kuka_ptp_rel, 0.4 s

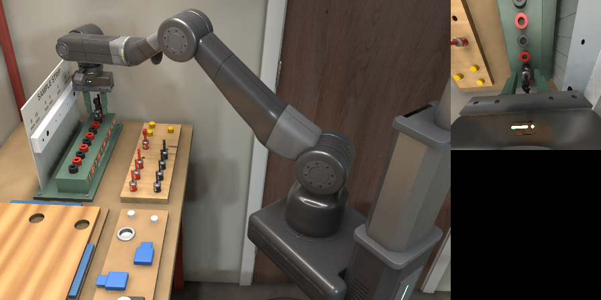R joints -29 64 33 0 82 66, 718 294 956, 0 0 -100, 60 80 0, 36. Torso joints 466. Camera -431 684 1615, 65 -51 -56, -59 -81 5

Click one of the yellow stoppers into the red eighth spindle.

PTP_REL {A1 0.78, A2 -4.01, A3 -1.31, A4 0.01, A5 5.33, A6 -0.77}
